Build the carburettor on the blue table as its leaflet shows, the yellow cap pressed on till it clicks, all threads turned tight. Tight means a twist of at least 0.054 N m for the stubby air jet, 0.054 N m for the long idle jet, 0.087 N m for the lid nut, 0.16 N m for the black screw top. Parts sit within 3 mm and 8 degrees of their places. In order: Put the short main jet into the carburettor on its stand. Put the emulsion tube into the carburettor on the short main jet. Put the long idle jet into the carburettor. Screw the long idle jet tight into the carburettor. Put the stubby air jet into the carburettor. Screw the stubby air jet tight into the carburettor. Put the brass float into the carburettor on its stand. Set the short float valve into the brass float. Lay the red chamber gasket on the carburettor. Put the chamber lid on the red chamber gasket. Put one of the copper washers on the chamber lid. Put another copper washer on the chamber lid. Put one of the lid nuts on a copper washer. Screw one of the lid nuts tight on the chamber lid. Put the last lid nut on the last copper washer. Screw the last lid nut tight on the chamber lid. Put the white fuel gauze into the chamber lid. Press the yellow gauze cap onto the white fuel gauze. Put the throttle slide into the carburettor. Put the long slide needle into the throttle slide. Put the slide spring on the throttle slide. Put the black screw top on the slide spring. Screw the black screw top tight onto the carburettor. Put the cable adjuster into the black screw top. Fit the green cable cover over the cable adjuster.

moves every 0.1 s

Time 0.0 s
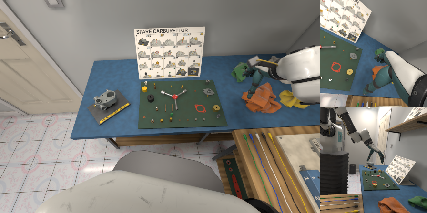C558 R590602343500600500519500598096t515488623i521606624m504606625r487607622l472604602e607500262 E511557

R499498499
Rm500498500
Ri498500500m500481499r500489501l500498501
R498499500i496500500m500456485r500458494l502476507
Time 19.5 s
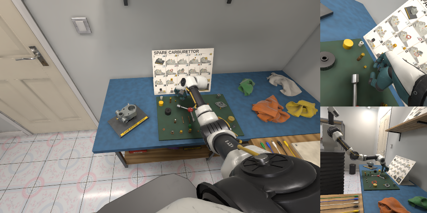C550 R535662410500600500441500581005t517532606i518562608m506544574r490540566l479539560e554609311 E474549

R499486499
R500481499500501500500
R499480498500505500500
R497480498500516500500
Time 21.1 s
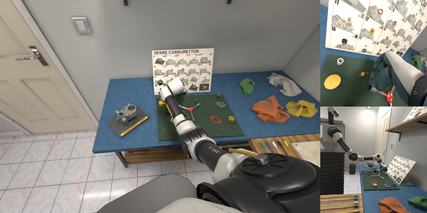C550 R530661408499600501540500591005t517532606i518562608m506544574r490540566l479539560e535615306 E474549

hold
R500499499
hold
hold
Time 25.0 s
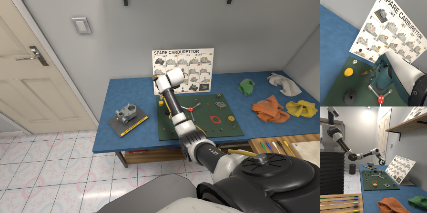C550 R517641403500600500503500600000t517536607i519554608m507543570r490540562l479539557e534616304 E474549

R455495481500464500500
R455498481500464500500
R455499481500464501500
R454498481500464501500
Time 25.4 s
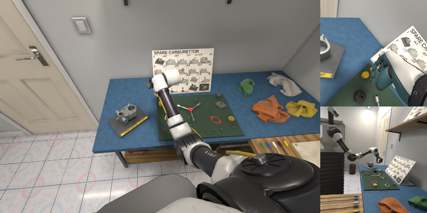C550 R499640395500600500454500589000t517536607i519554608m507543570r490540562l479539557e529617302 E474549

R454498481500465500500
R454499481500464500500
R455499481499464501500
R455498481499464501500
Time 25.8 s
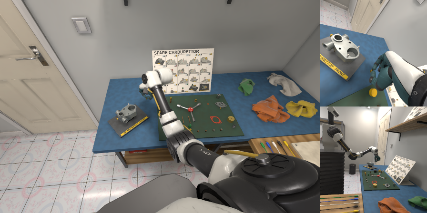C550 R480640388500600500417500555000t517536607i519554608m507543570r490540562l479539557e522614303 E474549

R455498481500465500500
R454498481500464500500
R455498481500464500500
R457498482500466501500
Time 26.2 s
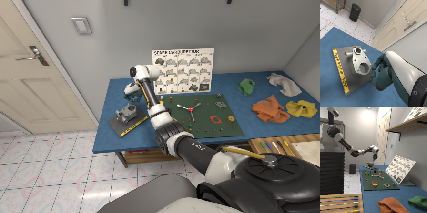C550 R462640381501600500400501508000t517536607i519554608m507543570r490540562l479539557e511606308 E474549

R459500482500468501500
R468504486500475500500
R482509491500485500500
R494512496
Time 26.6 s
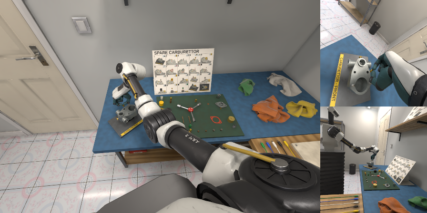C550 R450642375500600500404500473000t517536607i519554608m507543570r490540562l479539557e502595312 E474549

R499512498
R500508499501500500500
hold
hold
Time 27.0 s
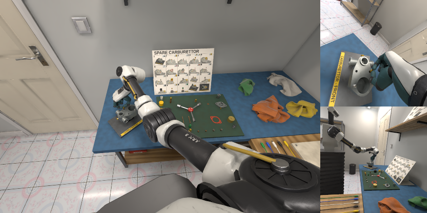C550 R449647375500600500404500472000t517536607i519554608m507543570r490540562l479539557e502594313 E474549

hold
hold
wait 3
R500501499499500501500
R500503499497500502500
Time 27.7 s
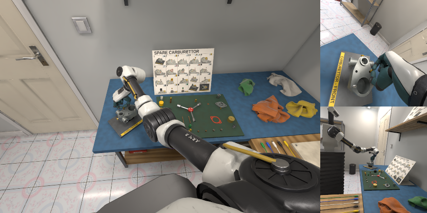C550 R449647375499600499404499472000t517536607i519554608m507543570r490540562l479539557e502594313 E474549

R501503499
R500501500
R500501499
R499501498
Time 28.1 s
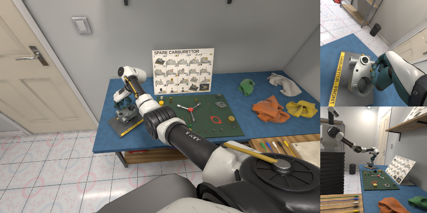C550 R449649375498600497404498472000t517536607i519554608m507543570r490540562l479539557e503593314 E474549

hold
hold
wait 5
R500500499
R500501499
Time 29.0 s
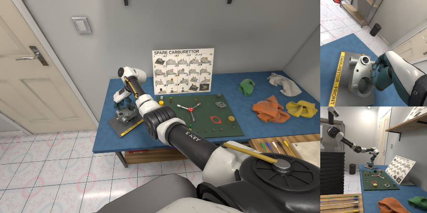C550 R449649375498600497404498472000t517536607i519554608m507543570r490540562l479539557e503593314 E474549

hold
Rt500502499
Rt500501500i500499500
Rt500499500i500501500
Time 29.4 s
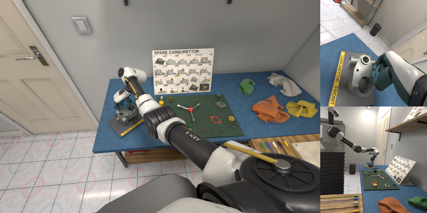C550 R449650375498600497404498472000t517536607i519554609m507543570r490540562l479539557e503593314 E474549

Rt500496500i500504500
Rt500494500i499505500
Rt500497500i499506500m500500502r500500501l500500501
Rr500500502l500500502
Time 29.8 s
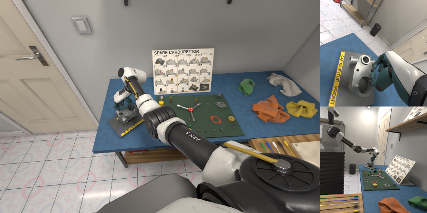C550 R449650375498600497404498472004t517532607i518559609m507543571r490540563l479539557e503593314 E474549

Ri500502499
Rm499500502r500500502
Rr500500502l500500501
Rt501501500
Rm500500501
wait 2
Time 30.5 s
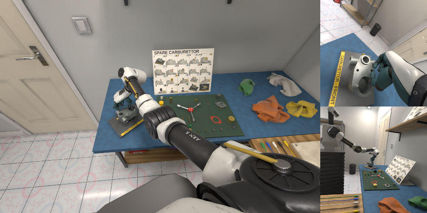C550 R449650375498600497404498472004t518533607i518561608m506543574r490540566l478539559e503593314 E474549

R500494498
R501488498
R504480497
R509475495500501500500t500499500
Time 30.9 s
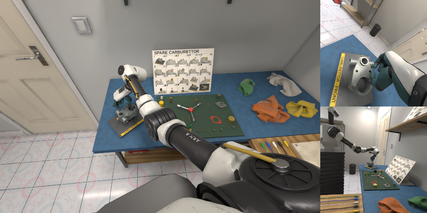C550 R450645375498600498404498472004t518533607i518561608m506543574r490540566l478539559e503594313 E474549

R521478490500503500500
R534486485500505500500
R542493481500506499500
R552496478500508499500
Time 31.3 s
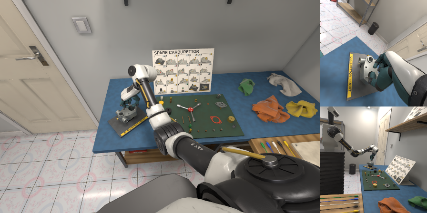C550 R464639369498600499402498479004t518533607i518561608m506543574r490540566l478539559e511607307 E474549

R559498476500508499500
R564499474500509499500
R564499474500509499500
R564500473500509499500
